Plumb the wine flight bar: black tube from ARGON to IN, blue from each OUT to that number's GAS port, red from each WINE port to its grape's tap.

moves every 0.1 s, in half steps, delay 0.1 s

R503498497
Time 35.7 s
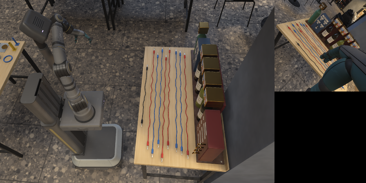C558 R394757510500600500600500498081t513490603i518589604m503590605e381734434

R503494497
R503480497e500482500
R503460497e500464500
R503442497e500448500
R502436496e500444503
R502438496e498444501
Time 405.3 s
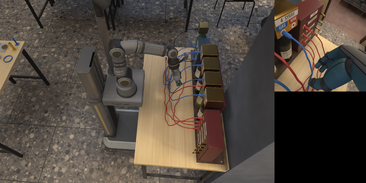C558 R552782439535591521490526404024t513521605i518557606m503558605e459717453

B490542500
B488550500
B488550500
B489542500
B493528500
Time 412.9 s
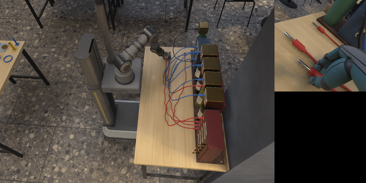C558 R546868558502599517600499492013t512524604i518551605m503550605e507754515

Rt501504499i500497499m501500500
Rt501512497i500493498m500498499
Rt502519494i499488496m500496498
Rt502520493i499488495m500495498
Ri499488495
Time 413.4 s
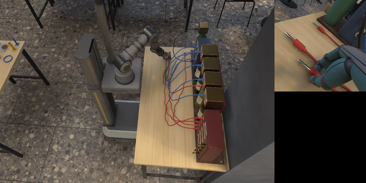C558 R546869558502599517600499492010t512527604i518549605m503550604e507754515

Rt502519493i499487495
hold
Rm500494498
hold
R497504497
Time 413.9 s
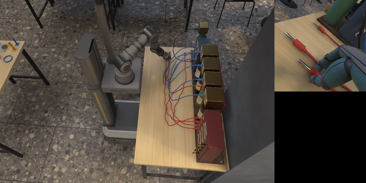C558 R546869558502598517600499492010t512527604i517549605m503550604e507754515

hold
R497500497
R497494497
R492484499500500503500
R479472502
R460462508501498507500t502514496i500491497m501496499
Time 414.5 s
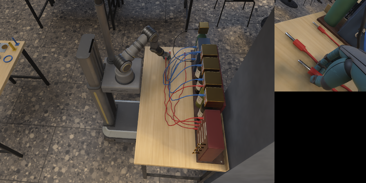C558 R544866558501599517600500492010t512527604i517549605m503550604e506752514

R436458514501496510500
R415462520502494514500
R396468522501492517500
R383476523500492518500
R378480519500492518500
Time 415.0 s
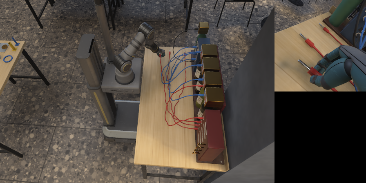C558 R525860562490598518599510496010t512527604i517550605m504550605e500744514

R375486516500492518500
R374488512501492520500t502516495i500489496m500494498
R375492504500490521500t502514495i500490496m500495498
R376494492498490520500
R378496480497492521500t502515495
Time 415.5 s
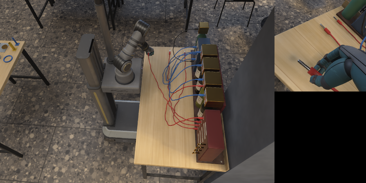C558 R500858564477596516597523502010t512527604i517549605m504550605e494739515

R384498467494494521500t502514495i500491497
R406498459493498519500t502515495
R435498458493506516500t503517494i500489496m500494497
R479496460495516512500t503519493i499488495
R523490465498530507500t503517494i499489496
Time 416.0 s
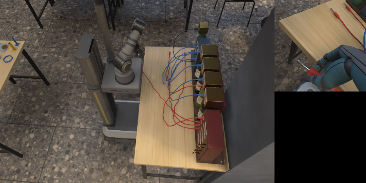C558 R484857557467593513594533500010t512527604i518549605m504550605e491736514

R557484468500540503500t502514495i499491497m500495498
R578478468500546500500
R588472465499550498500
R590466461499550498500
R587460458497552497500
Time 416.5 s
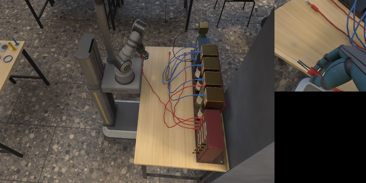C558 R498853551472593523590534472010t512527604i518549605m503550605e492733507

R583456453497552497500
R579448451497552497500
R574442448497552497500
R569430445497550497500
R562416443497550497500
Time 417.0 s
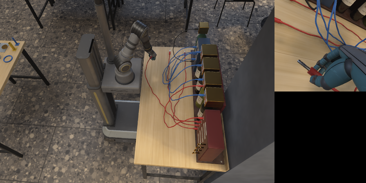C558 R514843542483594530574532441010t512527604i518549605m503550605e490727497

R558402438496550498500t503516495i499490496
R555392435496552498500t504518493i499488495m500494497
R558388433497552500500t504520493i499487495m500493497
R563388432499552498500
R571392429499550498500
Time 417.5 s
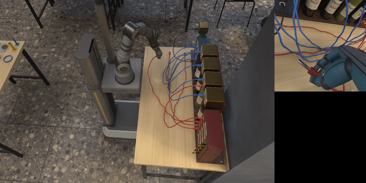C558 R528820528497595532546530417010t513527604i518549605m503550605e477719487

R577396427496550498500
R584404426496550498500
R592410425496552498500
R599420425496552498500
R604428425496552498500
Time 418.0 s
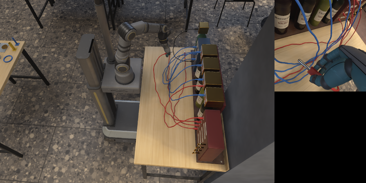C558 R544803515508595529518528406010t513527604i518549605m503550605e475719484

R607440428496548498500
R608450430496542498500
R605466435497532497500
R599478443499520498500
R585490455499512498500
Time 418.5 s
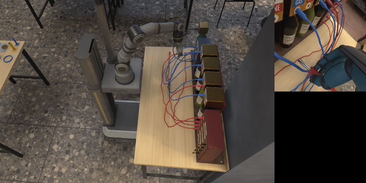C558 R565793502516596524492526404010t513527604i518549605m503550605e489724482

R571498464
R553504473
R537504482
R521504488t502516494i499488495
R510502494t502513495i499490496m501495497
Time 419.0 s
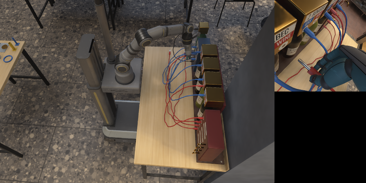C558 R576793497516596524490525404010t513527604i518549605m503550605e497729481

hold
Ri499491497
Rt502515495
hold
hold
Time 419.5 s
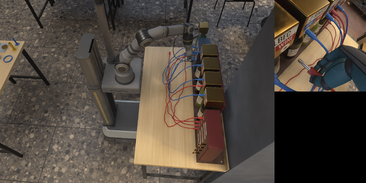C558 R577794496517596524490525404010t513527604i517549605m504549604e498729481

hold
hold
R499500498
hold
hold
hold
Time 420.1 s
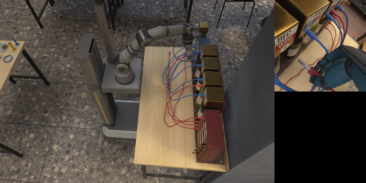C558 R577794497517596524490525404010t513527604i517549605m504549604e498729481

hold
hold
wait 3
R505498496
R510498497501498502500
R520498493
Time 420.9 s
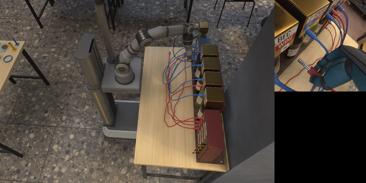C558 R577793496516596524490526404010t513527604i517549605m504549604e498729481

R530500493501496502500
R536500490500496503500
R539500491
R538500492
R532500494502500499500
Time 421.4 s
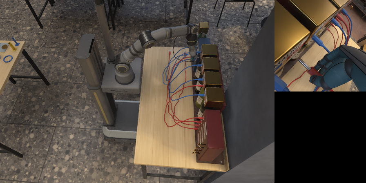C558 R584794495514596524492525404010t513527604i517549605m504549604e504734481

R527500495502500496500
R525500495500502494500
R523498496499502490500t501514496m500496499
R520498496499502490500
R516498497499502490500t502515495i500490496m500495498
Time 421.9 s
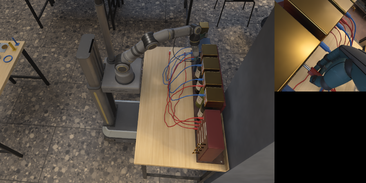C558 R589794495518595524492526404010t512527604i517549606m503550605e506736482

R513500497499502493500t503517494i500488495m500494497
Rt504519493i500487494
R506500498i499487494m501493497
Rt504520493
hold
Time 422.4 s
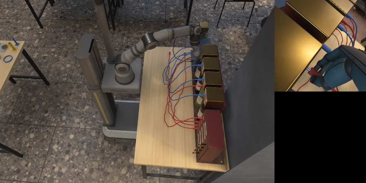C558 R590794494521595524492526404010t512527604i517549605m504549604e506737482

hold
R502500499t502510497i501494498m500497499
R499500498t500499500i501500500m499500500
Ri500501500m500501500
R499498498t500499500i499501500m500502500
R497498500499500496500t500498500i499502500
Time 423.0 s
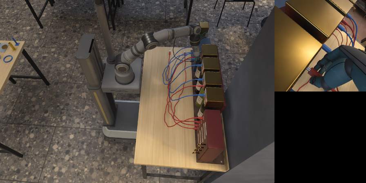C558 R590794494522595524492526404013t511525605i517551605m504551605e506736482

R494500500499502490500t500497500i500502500m500503500
R492500499500506482500t500497500i500503500m500503500
R489500499498508473500
R484500500496512464500t501499500i500503500m500502500
R483502501495512457500i501502500m500502500
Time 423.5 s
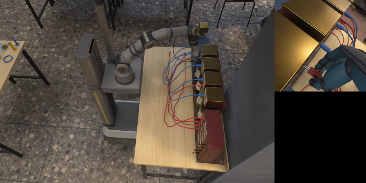C558 R589794494532592522492526404020t511522604i516554605m504554605e501731482

R481504503495514454500i501502500
R481504503496514451500
R481504503496514451500
R481504503496514451500
R483504504496514451500
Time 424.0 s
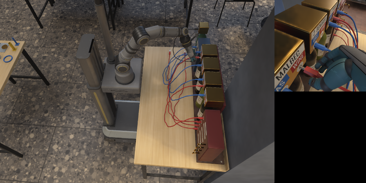C558 R586794495564575514491525404022t512522604i517556605m504556605e491725484

R483506504496514451500
R484506503497514456500
R487504503498512460500
R491504502498510470500
R494502500499508477500
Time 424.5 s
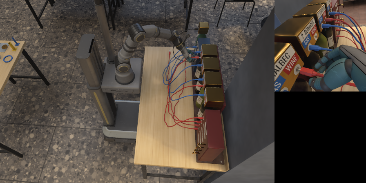C558 R584794496585553506490526404022t512522604i517556605m504556605e488723487

R496502498
hold
hold
Rt501503500i500497500m500498500
Rt501506500i500495500m500496500
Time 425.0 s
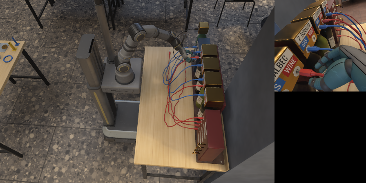C558 R583795496587548504489526404021t512522604i517556605m504556605e488724488

hold
Rt500505500i500495500m500496500
Rt500504500i500495500m500496500
Rt500504500i500495500m500496500
Rt500504500i500494500m500496500
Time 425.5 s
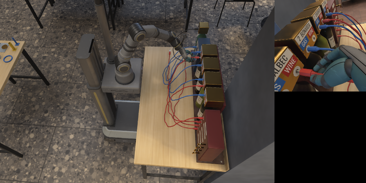C558 R583795496587548504489526404007t513530605i517548606m504549605e488724488

Rt500505500i500494500m500496500
Rt499500500i500499500m500496501
Ri500500499m500496500
Rt500500499m500495500
Rm500494499
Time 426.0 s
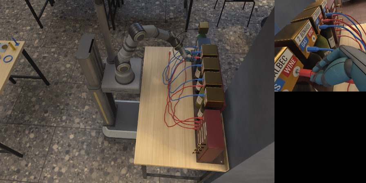C558 R583795495587548504489526404003t513530605i517547606m504544606e488724488

Rm500494500
Rt500508498i500495498m500497498
Rt502523491i499485494m500493495
Rt504534482i498478489m501489492
R502500499t504530484i499480490m501489493
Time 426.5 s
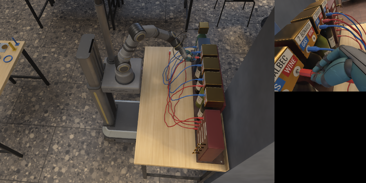C558 R583795496587548504489526404000t513533604i517545605m503541605e488724488

R504500499t503525488i499483492m501492496
R509500498t502520491i499486494m501494497
R516500497t502515494i500489496m502495498
R525500495t501511497i499492497m502497499
R533500496t501507498i497495498m501498499
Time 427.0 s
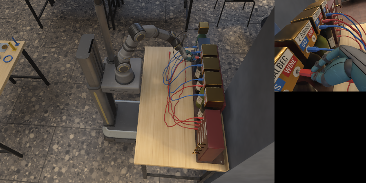C558 R584794495587548503489526404000t513532604i520544605m503541605e489724488

R536502496
R539504496
R530504495
R521502498
hold
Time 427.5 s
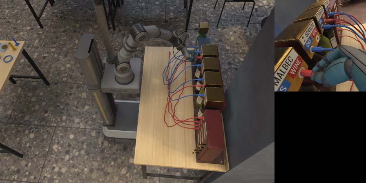C558 R587794495587548503489526404000t513532604i518545605m503541605e491725488

R514502498
R504504499
R497504500t501509497i499493498m501497499
R493502501t501511497i499492498
R493502501t501512496i499491497m501496498
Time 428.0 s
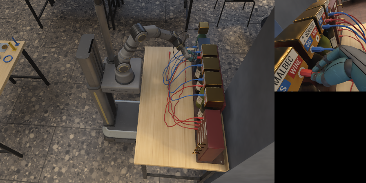C558 R586794495588548503489526404000t514532605i518545606m503541606e490725488

Rt500508498i499494498m500497499
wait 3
Rt500507498i499495498m501498499
Rt500500499i500502499m501506500
Rt499492499i500509499m500514500
Rt499489500i500512500m500516500
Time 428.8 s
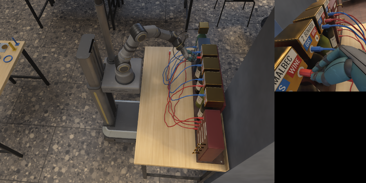C558 R586795496587548504489526404004t513531604i518549606m503546606e490725488

Rt499489500i500510499m500514499
Rt500494500i500505500m500506499
hold
R500500497
R499496498m500499500
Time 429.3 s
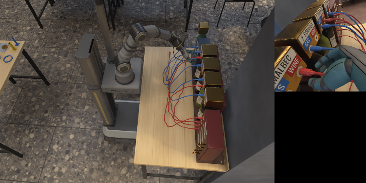C558 R586795495587548504489526404025t513521604i518558605m503558605e489725488

R496492498
R489482499498498501500
R479472502498498504500
R464460507501496510500
R449450511501494517500
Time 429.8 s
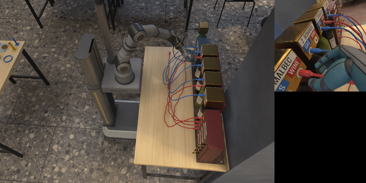C558 R583791496586550504490526404024t513521604i518558605m503557605e486723487

R437446519501490526500
R428448527500486534500
R423456536501482538500
R422468544501482541500
R428480548501482541500
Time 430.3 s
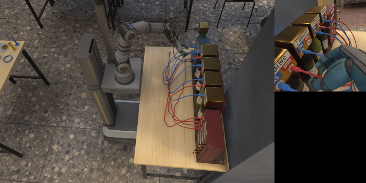C558 R568782502573567512493524403024t513521604i518558605m503557605e472718484

R436488548501484538500
R451496541500486531500
R465500532501490523500
R480502520502494514500
hold
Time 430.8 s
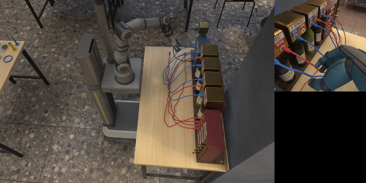C558 R558781510557580518497524403024t513521604i518558605m503557605e468717485

hold
R500498500
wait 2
R502500499498500501500
R502510506496494501500
R502532527487480506500
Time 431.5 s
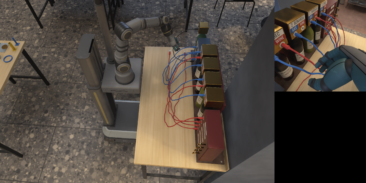C558 R557781511556581518497523403024t513521604i518558605m503557605e468717485

R501564560475460511500
R494600599464438517500
R482630633461416519500e595532535
R459646660463402521500e605544537
R436644669471396522500e605552535
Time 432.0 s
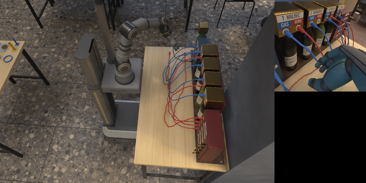C558 R556798527541589518531505405024t513521604i518558605m503557605e483722490

R419628665481400518500e594554534
R416600642492416515500e573550528
R430568603499438511500e551538520
R457536560501464507500e529522510
R479514525
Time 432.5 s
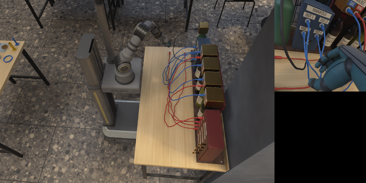C558 R540821557517595525579502439024t513521604i518558605m503557605e497731496

R492504506501494502500
hold
hold
hold
R503504503500496500500
R506514508498490501500
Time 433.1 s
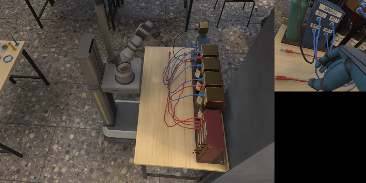C558 R539821558516595526581503441024t513521604i518558605m503557605e498731496

R510532518496482501500
R513548525494472502500
R520564533491464502500
R524576538490456503500
R532584538488454502500
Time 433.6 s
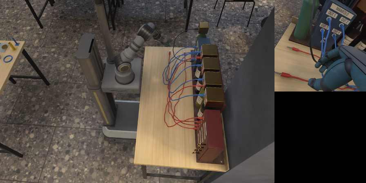C558 R541830563511596525589502455024t513521604i518558605m503557605e503738500

R535588538488452502500
R540586535490456501500
R539582530493462501500
R532566523494472500500
R523548515496480501500
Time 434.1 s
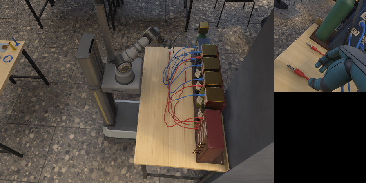C558 R548847570503598519599501483024t513521604i518558605m503557605e511750505

R514528507497488500500
hold
R503504500
hold
hold
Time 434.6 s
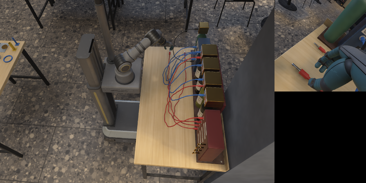C558 R550852572502598517600500490024t513521604i518558605m503557605e512753506

hold
R504506499
R510518499500502500500
R517536501500504500500
R522550505
R524562506502504499500
R522566505
